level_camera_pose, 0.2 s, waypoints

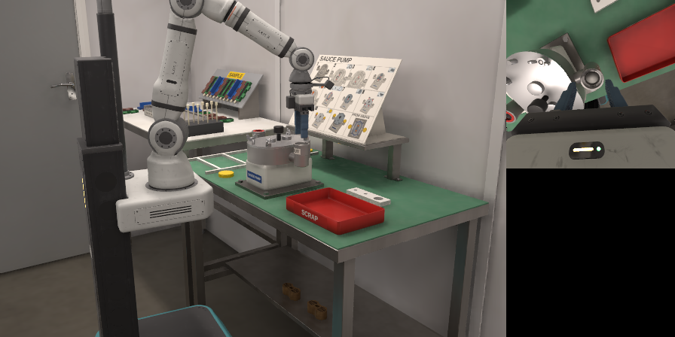R 144 321 1551, 1 100 0, 20 0 -98, 53. Base. Camera 529, 0 27 96, 100 2 0
R536580638501600500520500402053 B500500500

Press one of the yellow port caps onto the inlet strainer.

R535575646501600500520500402071
